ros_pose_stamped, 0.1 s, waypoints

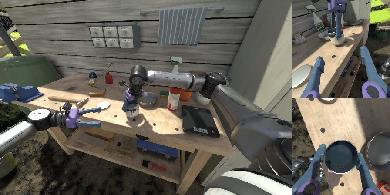R 547 -188 77, 35 8 -93, 22 -98 0, 83. L 553 -10 69, -13 -96 -26, -99 14 0, 100. Camera 118 -44 417, 73 -41 -54, -49 -87 0
right_pose: {position: {x: 0.5472, y: -0.1883, z: 0.0765}, orientation: {x: -0.977, y: -0.108, z: -0.181, w: 0.020}}
right_gripper: {position: 0.0825}
left_pose: {position: {x: 0.5527, y: -0.0103, z: 0.0686}, orientation: {x: 0.520, y: -0.597, z: 0.400, w: 0.461}}
left_gripper: {position: 0.1000}

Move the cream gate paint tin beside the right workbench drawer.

right_pose: {position: {x: 0.5440, y: -0.1874, z: 0.0747}, orientation: {x: -0.977, y: -0.110, z: -0.180, w: 0.020}}
right_gripper: {position: 0.0636}
left_pose: {position: {x: 0.5524, y: -0.0101, z: 0.0689}, orientation: {x: 0.519, y: -0.602, z: 0.398, w: 0.458}}
